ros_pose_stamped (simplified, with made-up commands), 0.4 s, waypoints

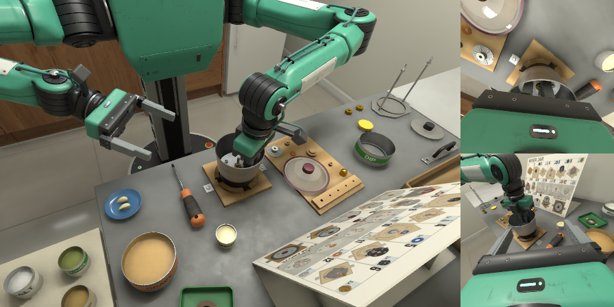R 507 -168 183, 63 73 -26, 76 -65 0, 110. L 581 26 62, 0 0 -100, 46 -89 0, 15. Base. Camera 906 -230 550, -58 35 -74, 46 89 6
right_pose: {position: {x: 0.5071, y: -0.1679, z: 0.1831}, orientation: {x: -0.721, y: -0.330, z: -0.553, w: 0.253}}
right_gripper: {position: 0.1100}
left_pose: {position: {x: 0.5810, y: 0.0259, z: 0.0624}, orientation: {x: -0.972, y: -0.235, z: 0.000, w: 0.002}}
left_gripper: {position: 0.0147}
base: {forward: 0.0000, left: 0.0000, turn_left: 0.000}

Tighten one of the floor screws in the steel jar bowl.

right_pose: {position: {x: 0.5074, y: -0.1678, z: 0.1830}, orientation: {x: -0.722, y: -0.330, z: -0.553, w: 0.253}}
left_pose: {position: {x: 0.5795, y: 0.0237, z: 0.0750}, orientation: {x: -0.942, y: -0.336, z: 0.001, w: 0.002}}
